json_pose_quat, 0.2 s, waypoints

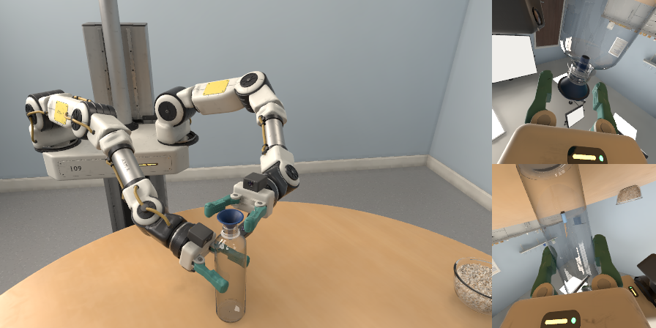R 653 274 101, 62 74 -26, -76 64 0, 56. L 652 272 219, 76 -64 12, 64 77 -1, 62. Camera 1138 210 549, -89 16 -43, 17 99 2
{"right": {"position": [0.653, 0.274, 0.101], "rotation": [0.552, -0.335, 0.719, 0.256], "gripper": 0.056}, "left": {"position": [0.652, 0.272, 0.219], "rotation": [0.701, 0.225, 0.626, -0.257], "gripper": 0.062}}

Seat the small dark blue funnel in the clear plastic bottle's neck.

{"right": {"position": [0.654, 0.274, 0.101], "rotation": [0.551, -0.334, 0.721, 0.257], "gripper": 0.070}, "left": {"position": [0.627, 0.292, 0.223], "rotation": [0.703, 0.228, 0.624, -0.253]}}
